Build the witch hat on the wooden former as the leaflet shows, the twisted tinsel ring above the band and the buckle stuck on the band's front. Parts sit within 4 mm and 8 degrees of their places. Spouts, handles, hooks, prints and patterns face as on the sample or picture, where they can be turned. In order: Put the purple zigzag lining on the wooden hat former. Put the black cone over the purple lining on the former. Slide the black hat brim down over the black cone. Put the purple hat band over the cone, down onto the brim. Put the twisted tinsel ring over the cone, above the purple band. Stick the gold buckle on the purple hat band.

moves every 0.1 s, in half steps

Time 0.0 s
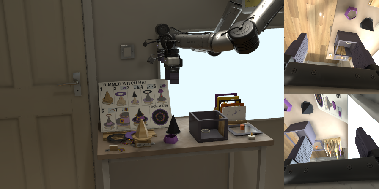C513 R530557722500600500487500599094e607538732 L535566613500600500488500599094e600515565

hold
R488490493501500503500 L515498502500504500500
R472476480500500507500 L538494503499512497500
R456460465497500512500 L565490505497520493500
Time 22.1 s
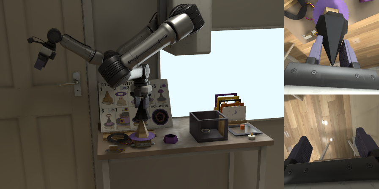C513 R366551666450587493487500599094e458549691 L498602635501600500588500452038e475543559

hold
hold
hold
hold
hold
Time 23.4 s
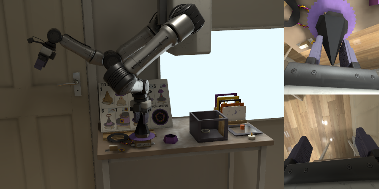C513 R366551666451587493487500599094e458549691 L498622635500600500588500452038e480551559

L498520499
L500516500500500500512
L500510500
hold
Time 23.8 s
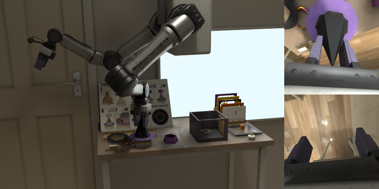C513 R366551666450587493487500599094e458549691 L497626635500600500588500452038e481552560

hold
hold
hold
hold
hold
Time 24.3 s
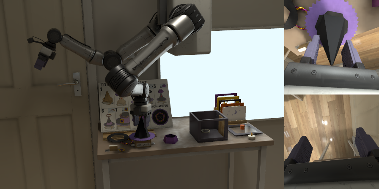C513 R366551666450587493487500599094e458549691 L498626635500600500588500452050e481552560

L500478500500502500497
L500452500500506500500
L494428501500510500500
L488418504500516500500
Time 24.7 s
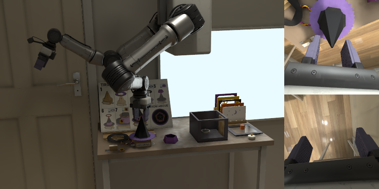C513 R366551666450587493487500599094e458549691 L497614635500600500585500448047e478548559

L467442515498524499497
L446478525498530499500
L430514532499534497497
L425538533501534498500
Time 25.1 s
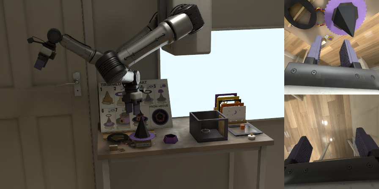C513 R366551666450587494487500599094e458549691 L485612640501600499571498430041e471540563

L430558529500534500497
L438570527500534500500
L454582521500530500500
L467586515500526500500e508526543
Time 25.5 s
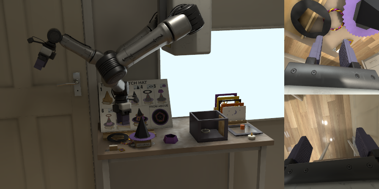C513 R366551666450587494487500599094e458549691 L473627645502600499553498415038e470542573

L480572509500520500500
L485550505500514500500
L494526501
L498508499
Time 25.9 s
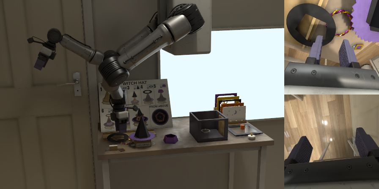C513 R366551666450587494487500599094e458548691 L471636646502600498546498411038e472546578

L500500500
hold
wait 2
L497496512502512501500
L495492527503524502500
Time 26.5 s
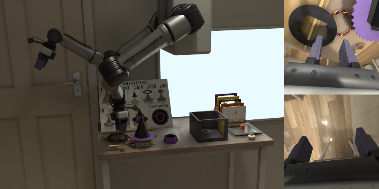C513 R366551666450587493487500599094e458548691 L470636648501600499541499409038e472546579

L493494541503532502500
L491500544503536502500
L492502547505538503500
L492502547505538503500
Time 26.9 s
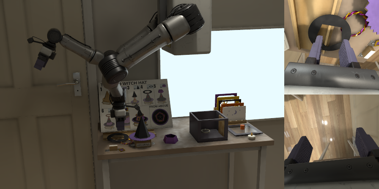C513 R366551666450587494487500599094e458548691 L469636657500600502516502401038e470545587

L492502547503538502500
L492502547503536502500
L493502538503532502500
L495502530503526502500
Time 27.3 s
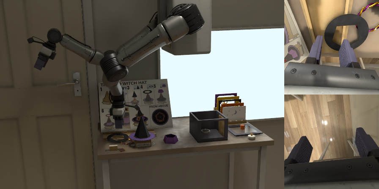C513 R366551666450587494487500599094e458548691 L467636666499600505490505401038e470545596

L497500517
L499500506502504501500
hold
hold
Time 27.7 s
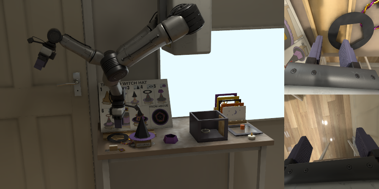C513 R366551666450587493487500599094e458548691 L467636668499600506486506401038e471545598

L500522500
L499544497499500497500e527540503
L502552497e532546506
L501546498
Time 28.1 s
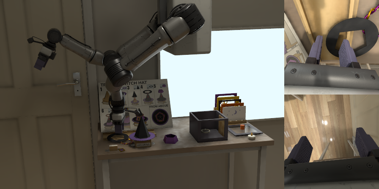C513 R366551666451587493487500599094e458548691 L467645667500600505486505401038e475551598

L499534502
L499520502
L501510498
hold
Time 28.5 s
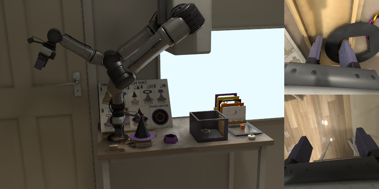C513 R366551666450587493487500599094e458548691 L467649667500600506486506401038e478554600

L500500500
L500500500500498500497
hold
L500500500500500500500
L500500500500500500497
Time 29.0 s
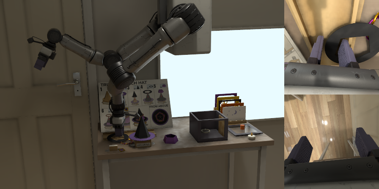C513 R366551666450587493487500599094e458548691 L467649667500600506487506401035e478554600

hold
L500500500500500500497
hold
L500500500500500500497
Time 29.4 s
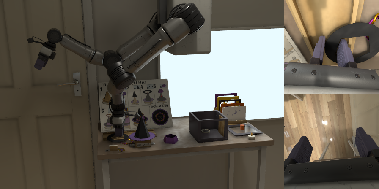C513 R366551666450587493487500599094e458548691 L467649667500600506487506401029e478554600

hold
L500500500500500500497
hold
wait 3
L501480498500498500500
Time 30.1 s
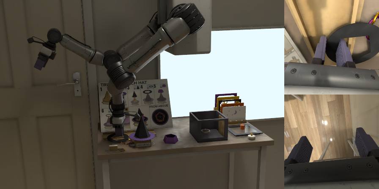C513 R366551666450587493487500599094e458548691 L467649667500600506487505401025e478554600

L505456496500496500500
L508430491498490499500
L514414485497482498500
L519404481494478499500
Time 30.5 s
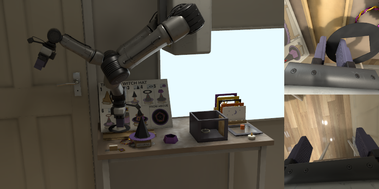C513 R366551666450587493487500599094e458548691 L469633665500600504496504400025e472547594

L520404479494478499500e468450464
L523406479495474497500e472452466
L524416477495470497500
L526438474493468496500
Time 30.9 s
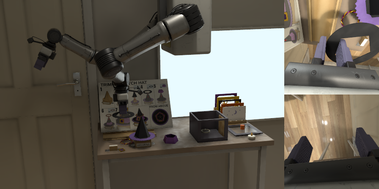C513 R366551666450587493487500599094e458548691 L474614660501600500516500401025e466538586

L529460473493466496500
L530478471493464496500
L530490474492464497500
L529496473492464497500
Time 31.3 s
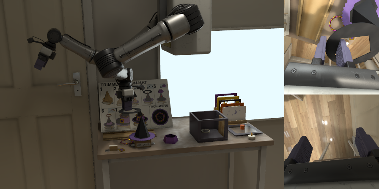C513 R366551666450587493487500599094e458548691 L480610655503600496541495409025e467538581

L530498474493466496500
L531504470493466496500
L532512471493466496500
L531520472494470499500
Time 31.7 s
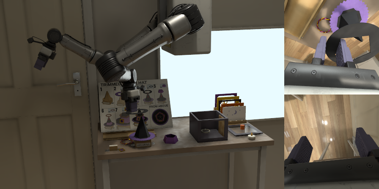C513 R366551666450587493487500599094e458548691 L487611649507599492562489422025e469541576

L528524475496478500500
L517518485497488498500
hold
hold
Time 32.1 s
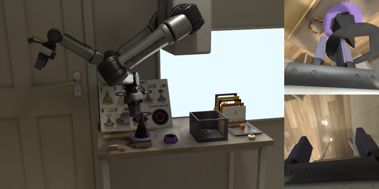C513 R366551666450587493487500599094e458548691 L490614646509599491568487428025e472545573

hold
L500520500
L500540500502502501500
L500556500
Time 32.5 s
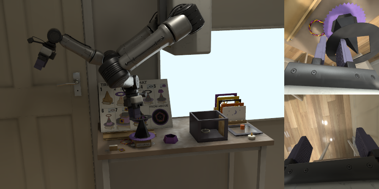C513 R366551666450587493487500599094e458548691 L490620646509599492567488427025e473547574

L500562500
L499562502499500502500e514524516
L500558500
L500544500
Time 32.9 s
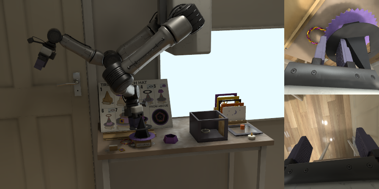C513 R366551666450587494487500599094e458548691 L489632646508599491567488427025e476552576

L500530500
L499520502
L500516500500500500505
L500510500
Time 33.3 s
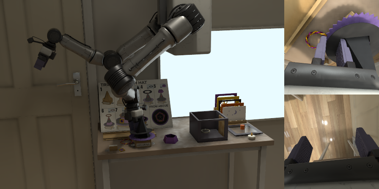C513 R366551666450587493487500599094e458548691 L490637646508599491567488427025e478555577

L496504502
hold
hold
hold
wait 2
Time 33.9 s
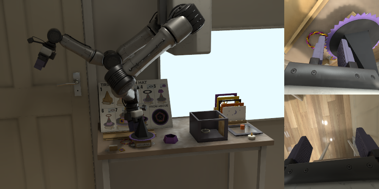C513 R366551666450587493487500599094e458548691 L489637646508599491567488427030e478555578

L500476500500498500540
L500450500499496502540
L498426499498492503540
L504412500498488503540
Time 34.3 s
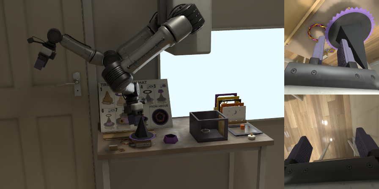C513 R366551666450587493487500599094e458548691 L489625646507599491571489430035e475551576

L522412502497482505540
L545428504496476507535e492488502
L571466507497470508500e509516513
L587502507496468510500
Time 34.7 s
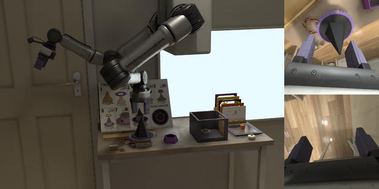C513 R366551666450587493487500599094e458548691 L500614647503599489583492445071e474549576

L599526508495468508500
L601532509495468508500
L596534508495468508500
L595538507495470508500
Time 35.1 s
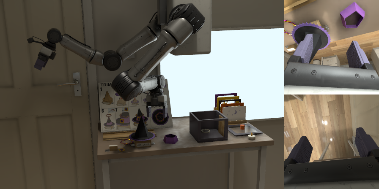C513 R366551666451587493487500599094e458548691 L520620649499599486594496466074e484563582

L586550506495472508500
L574558506497476508500
L554554503499482506500
L537540502498488503500
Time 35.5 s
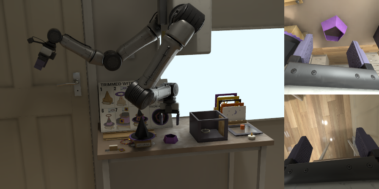C513 R366551666451587493487500599094e458548691 L535631650497598483598500481074e497574587

L516520501499494502500
L504506500500498500500
hold
hold
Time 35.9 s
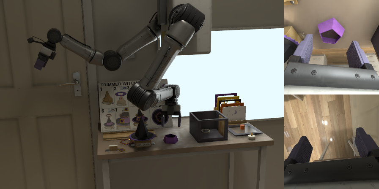C513 R366551666450587493487500599094e458548691 L536633650497598482599500483074e500575587

L500524500
L498546499501500498500
L500552500
L500546500e508504505
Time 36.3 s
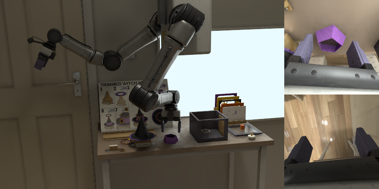C513 R366551666450587493487500599094e458548691 L536642650498598483599500483074e502577587

L499534502
L497520501
L500508500
hold
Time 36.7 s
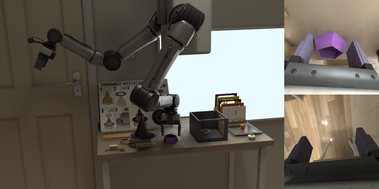C513 R366551666450587493487500599094e458548691 L536646650497598483599500483074e503577588

L500500500
L500500500500498500497
hold
hold
hold
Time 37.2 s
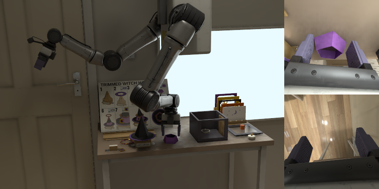C513 R366551666450587493487500599094e458548691 L536646650498598483599500484071e503577588

L500500500500500500497
hold
L500500500500500500497
hold
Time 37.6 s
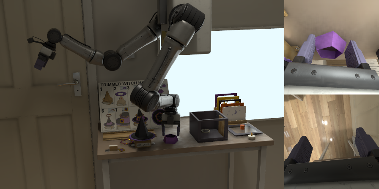C513 R366551666450587493487500599094e458548691 L536646650498598483599500484065e503577588

L500500500500500500497
hold
L500500500500500500497
hold
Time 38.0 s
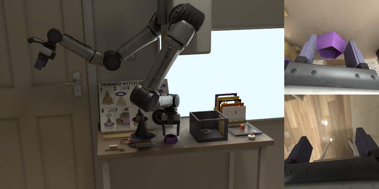C513 R366551666450587493487500599094e458548691 L536646650498598483599500484061e503577588

hold
L500500500500500500497
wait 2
L498480499
L494456499500500500497
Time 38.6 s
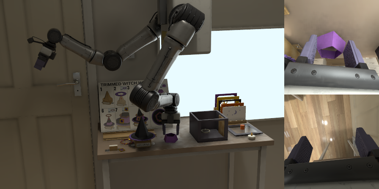C513 R366551666451587493487500599094e458548691 L536643650498599483599500484057e502577587

L483432497500498500500
L474414496500494500497
L468406492500492500500e462474486
L465410492500492500497e461472487
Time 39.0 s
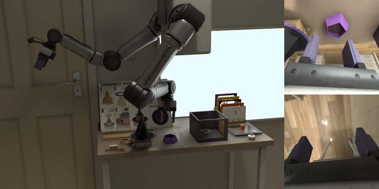C513 R366551666450587493487500599094e458548691 L530625649498599483599500488050e496573584

L477444495
L491480499500498500497
hold
L500500500500500500497
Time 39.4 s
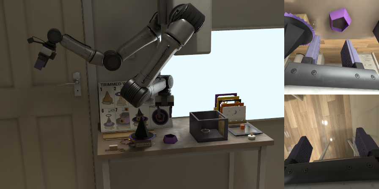C513 R366551666450587493487500599094e458548691 L528620649498599483599500490044e493570583

hold
L500500500500500500497
hold
L500500500500500500497
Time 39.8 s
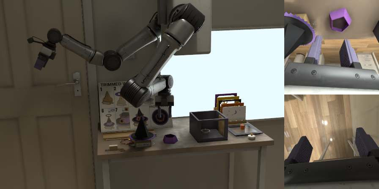C513 R366551666450587493487500599094e458548691 L528620649498599483599500489038e493570583

hold
L500500500500500500497
hold
L500500500500500500497
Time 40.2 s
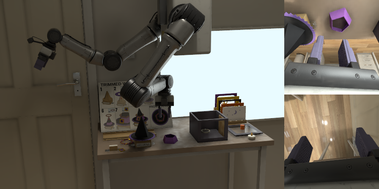C513 R366551666450587493487500599094e458548691 L528620649498599483599500489032e493570583

hold
L500500500500500500497
hold
L500500500500500500497
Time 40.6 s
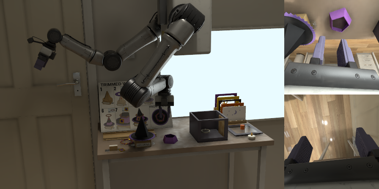C513 R366551666450587493487500599094e458548691 L528620649498599483599500489026e493570583

hold
L500500500500500500497
hold
L500500500500500500497
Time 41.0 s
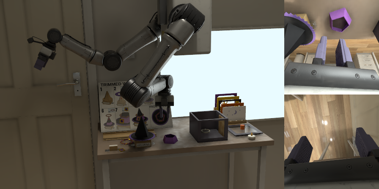C513 R366551666450587493487500599094e458548691 L528620649498599483599500489020e493570583

hold
L500500500500500500497
hold
L500500500500500500497
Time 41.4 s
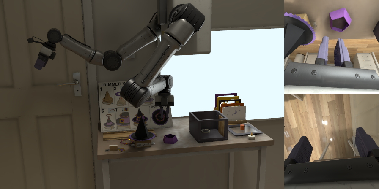C513 R366551666450587493487500599094e458548691 L528620649498599483599500489014e493570583

hold
L500500500500500500497
hold
L500500500500500500497
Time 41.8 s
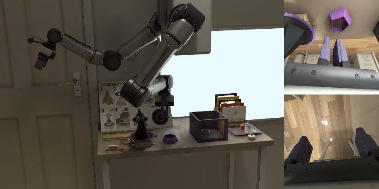C513 R366551666450587493487500599094e458548691 L528620649498599483599500489007e493570583

hold
L503502499500500500540
L509512501500504500540
L517524503500506500540
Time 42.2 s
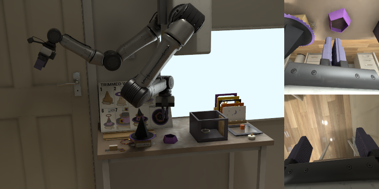C513 R366551666450587493487500599094e458548691 L529622649498599483599500488006e493571583

L525542506500510500540
L529556506500512500540
L527552505499510502540
L521538504499506502540
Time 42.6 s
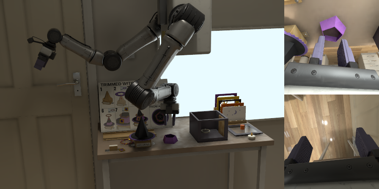C513 R366551666451587493487500599094e458548691 L535632650496598483598500481035e498574586

L508518503500504500540
L502506501501502498535
hold
hold
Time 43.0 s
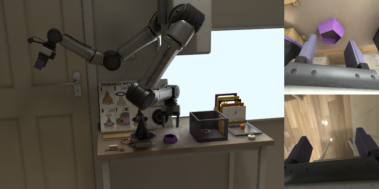C513 R366551666450587493487500599094e458548691 L535633650497599483598500479066e499575587

hold
hold
hold
L500522500499500502500
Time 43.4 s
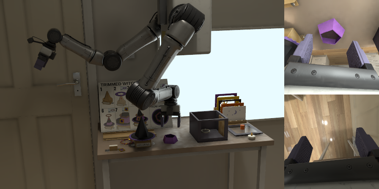C513 R366551666450587493487500599094e458548691 L535634650497599483598500480075e499575587

L501544498
L501550498
L498544499
L500534500
